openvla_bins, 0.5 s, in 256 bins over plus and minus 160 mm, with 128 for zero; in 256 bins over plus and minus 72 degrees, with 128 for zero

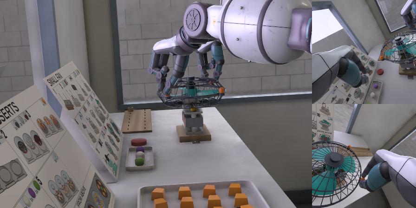R 189 -91 1437, 6 98 20, -74 -9 66, 2, tips 21 42 154, 24 73 156, 9 54 86. L 23 -49 1133, -17 88 45, 61 45 -65, 0, tips 21 -44 153, 24 -72 155, 8 -54 93. Base. Camera 386, -5 -98 -20

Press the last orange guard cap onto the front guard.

128 128 128 128 128 128 22 128 123 128 127 133 128 128 128 129 128 128 128 128 128 128 0 128 128 128 128 128 128 128 128 128 128 128 128
